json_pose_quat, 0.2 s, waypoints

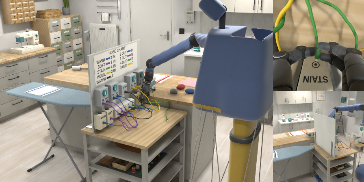R 865 -446 80, 17 6 -98, -6 100 5, 3, tips 0 -16 159, 15 7 161, -15 13 161. Base. Camera -578 1976 1134, 50 -80 -32, -85 -52 -2
{"arm": {"position": [0.865, -0.446, 0.080], "rotation": [0.087, -0.026, 0.995, 0.029], "gripper": 0.003, "thumb": [0.000, -0.016, 0.159], "index": [0.015, 0.007, 0.161], "middle": [-0.015, 0.013, 0.161]}, "base": [0.000, 0.000, 0.000]}

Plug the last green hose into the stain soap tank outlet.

{"arm": {"position": [0.867, -0.444, 0.076], "rotation": [0.090, -0.027, 0.995, 0.028], "gripper": 0.000, "thumb": [0.000, -0.009, 0.155], "index": [0.015, -0.001, 0.156], "middle": [-0.015, 0.006, 0.157]}}
